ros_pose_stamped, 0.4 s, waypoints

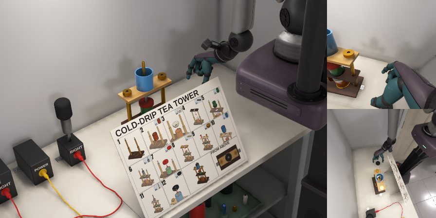R 457 -29 206, 11 38 -92, 96 -27 0, 52, tips 15 1 125, 15 93 125, 6 43 74, -10 40 66, -22 39 60. Base. Camera -546 1045 1170, 60 -55 -59, -70 -71 -5
pose: {position: {x: 0.4569, y: -0.0287, z: 0.2058}, orientation: {x: -0.780, y: -0.593, z: -0.159, w: 0.120}}
gripper: {position: 0.0524}
thumb: {thumb_x: 0.0151, thumb_y: 0.0006, thumb_z: 0.1246}
index: {index_x: 0.0154, index_y: 0.0925, index_z: 0.1255}
middle: {middle_x: 0.0064, middle_y: 0.0434, middle_z: 0.0742}
ring: {ring_x: -0.0101, ring_y: 0.0402, ring_z: 0.0656}
little: {little_x: -0.0215, little_y: 0.0387, little_z: 0.0595}
base: {forward: 0.0000, left: 0.0000, turn_left: 0.000}

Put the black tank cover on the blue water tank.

pose: {position: {x: 0.4071, y: -0.1198, z: 0.0722}, orientation: {x: -0.864, y: -0.381, z: -0.300, w: 0.132}}
thumb: {thumb_x: 0.0153, thumb_y: 0.0012, thumb_z: 0.1245}
index: {index_x: 0.0155, index_y: 0.0927, index_z: 0.1255}
middle: {middle_x: 0.0064, middle_y: 0.0435, middle_z: 0.0742}
ring: {ring_x: -0.0102, ring_y: 0.0402, ring_z: 0.0651}
little: {little_x: -0.0211, little_y: 0.0388, little_z: 0.0591}
base: {forward: -0.0001, left: -0.0001, turn_left: 0.000}
